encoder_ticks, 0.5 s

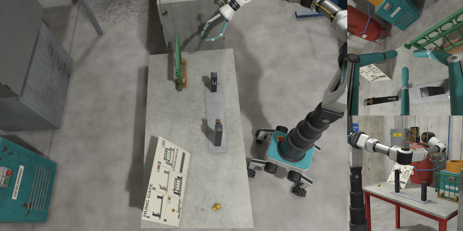R joints 64 54 -57 82 -76 49 -44, 721 -162 416, 53 64 -55, -27 -49 -83, 36, tips 0 -24 200, 21 12 199, -21 12 199. Torso joints 472. Base. Camera 343 763 1554, 27 -34 -90, -91 -40 -13
2772,2662,1396,2979,1186,2610,1550,36,0,-24,200,21,12,199,-21,12,199,472,0,0,2048

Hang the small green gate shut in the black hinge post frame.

2897,2667,1079,3060,1286,2206,1615,36,0,-25,199,21,12,199,-21,12,199,472,0,0,2048
